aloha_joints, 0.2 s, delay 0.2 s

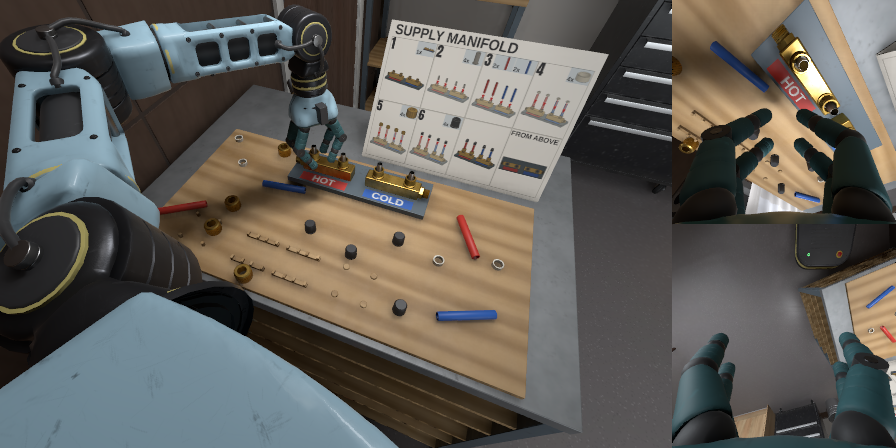R joints 149 54 -128 92 -59 102 120, 447 -320 360, 0 0 -100, 0 100 0, 112, tips 19 -66 131, 19 66 131, -19 66 131, -19 -66 131. L joints 106 78 -111 93 -81 85 -4, 447 428 122, -3 -11 -99, 95 -30 0, 24, tips 19 20 131, 19 -20 132, -19 -20 131, -19 19 131. Torso joints 729. Base. Head 44 53. Camera 107 52 561, 44 42 -80, 69 -72 0
[1.845, 1.367, -1.932, 1.627, -1.406, 1.477, -0.071, 0.22, 0.019, 0.020, 0.131, 0.019, -0.020, 0.132, -0.019, -0.020, 0.131, -0.019, 0.019, 0.131, 2.600, 0.944, -2.234, 1.598, -1.023, 1.788, 2.090, 1.00, 0.019, -0.066, 0.131, 0.019, 0.066, 0.131, -0.019, 0.066, 0.131, -0.019, -0.066, 0.131, 0.729, 0.000, 0.000, 0.000, 0.763, 0.922]

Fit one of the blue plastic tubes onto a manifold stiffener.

[1.818, 1.492, -1.941, 1.704, -1.512, 1.428, 0.272, 0.22, 0.019, 0.021, 0.131, 0.019, -0.020, 0.131, -0.019, -0.019, 0.130, -0.019, 0.019, 0.130, 2.600, 0.944, -2.234, 1.598, -1.024, 1.788, 2.090, 1.00, 0.019, -0.066, 0.131, 0.019, 0.066, 0.131, -0.019, 0.066, 0.131, -0.019, -0.066, 0.131, 0.729, 0.000, 0.000, 0.000, 0.763, 0.922]
